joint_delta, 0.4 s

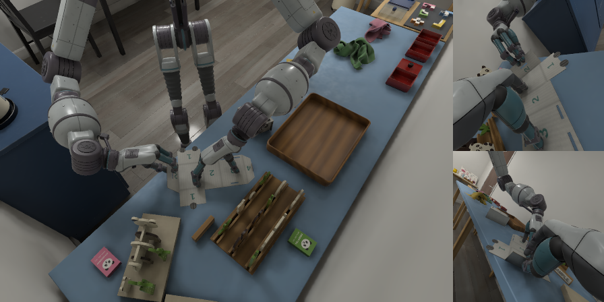R joints 31 37 -22 91 106 -66 -76, 614 -153 855, 8 53 -84, 13 83 54, 13, tips 21 41 153, 30 74 155, 6 75 155. L joints 61 36 -68 96 68 -49 -41, 660 7 817, 24 0 -97, -8 100 -2, 119, tips 21 14 152, 29 -129 154, 6 -130 155. Torso joints 534. Base. Camera 1099 -62 1631, -54 13 -83, 23 97 0

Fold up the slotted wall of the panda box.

R497488484548469528549499t501501500i500500500m500500500 L499500500496503503494500t501499500i500499500m500500500 B500500500
